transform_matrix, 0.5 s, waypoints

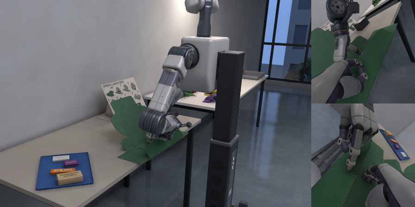R 316 -17 797, 1 1 -100, 2 100 1, 75, tips 15 1 124, 21 92 125, 3 91 125, -13 93 122, -27 93 108. L 214 46 819, 12 -12 -99, -74 65 -17, 0, tips 33 -78 95, 30 -111 120, 5 -41 64, -10 -38 59, -22 -37 54. Base. Camera -541 1512 1509, 48 -84 -26, -86 -50 3
right matrix: -1.000 0.019 0.011 0.316 0.019 1.000 0.012 -0.017 -0.011 0.012 -1.000 0.797; gripper: 0.075; thumb: 0.015 0.001 0.124; index: 0.021 0.092 0.125; middle: 0.003 0.091 0.125; ring: -0.013 0.093 0.122; little: -0.027 0.093 0.108
left matrix: -0.662 -0.739 0.123 0.214 -0.749 0.652 -0.119 0.046 0.008 -0.171 -0.985 0.819; gripper: 0.000; thumb: 0.033 -0.078 0.095; index: 0.030 -0.111 0.120; middle: 0.005 -0.041 0.064; ring: -0.010 -0.038 0.059; little: -0.022 -0.037 0.054
base: 0.000 0.000 0.000

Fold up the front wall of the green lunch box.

right matrix: -1.000 0.015 0.004 0.317 0.015 1.000 -0.001 -0.021 -0.004 -0.001 -1.000 0.786; thumb: 0.012 0.004 0.124; index: 0.021 0.091 0.125; middle: 0.003 0.095 0.127; ring: -0.013 0.094 0.122; little: -0.027 0.094 0.107
left matrix: -0.600 -0.799 0.033 0.179 -0.783 0.578 -0.230 0.043 0.165 -0.164 -0.973 0.827; index: 0.026 -0.117 0.118; middle: 0.006 -0.040 0.065; ring: -0.010 -0.038 0.058; little: -0.021 -0.037 0.054
base: 0.000 -0.001 0.000
